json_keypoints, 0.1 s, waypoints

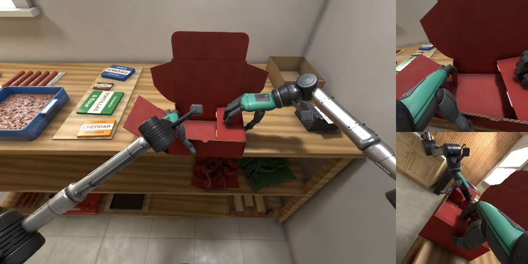R 536 -106 930, 1 37 -93, 2 93 37, 49, tips 15 16 124, 21 79 125, 4 81 125, -12 76 122, -27 79 110. L 515 64 903, 25 -38 -89, -90 -42 -8, 96, tips 15 36 106, 21 -130 107, 4 -131 108, -12 -131 105, -31 -125 84. Base. Head 3 43. Camera 115 3 1345, 68 3 -73, 5 -100 0
{"right": {"points": [534.5, -150.6, 1041.8, 534.9, -137.9, 917.5, 536.5, -73.6, 943.5], "thumb": [15.5, 15.5, 124.2], "index": [21.0, 79.0, 125.2], "middle": [4.1, 80.7, 124.9], "ring": [-12.4, 76.2, 121.7], "little": [-27.1, 78.8, 109.6]}, "left": {"points": [484.3, 109.3, 1009.5, 462.5, 38.9, 898.4, 567.1, 88.2, 907.1], "thumb": [15.1, 36.3, 106.2], "index": [21.4, -129.8, 106.6], "middle": [3.8, -131.1, 107.6], "ring": [-12.4, -130.6, 104.8], "little": [-30.8, -124.8, 83.7]}, "base": [0.0, 0.0, 0.000], "head": [0.045, 0.745]}

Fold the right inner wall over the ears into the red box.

{"right": {"points": [544.4, -120.5, 1030.1, 543.6, -140.6, 906.8, 545.2, -72.1, 914.9], "thumb": [14.7, 16.5, 124.3], "index": [21.0, 80.0, 125.2], "middle": [4.2, 80.8, 125.7], "ring": [-12.5, 76.6, 121.6], "little": [-27.1, 78.5, 109.6]}, "left": {"points": [485.7, 109.3, 1006.1, 462.9, 38.3, 895.7, 567.7, 87.7, 903.3], "thumb": [15.3, 34.8, 106.5], "index": [14.4, -127.2, 107.6], "middle": [9.8, -124.1, 110.6], "ring": [-12.8, -129.8, 105.1], "little": [-30.1, -124.7, 83.7]}, "base": [0.3, 0.1, 0.000], "head": [0.043, 0.736]}
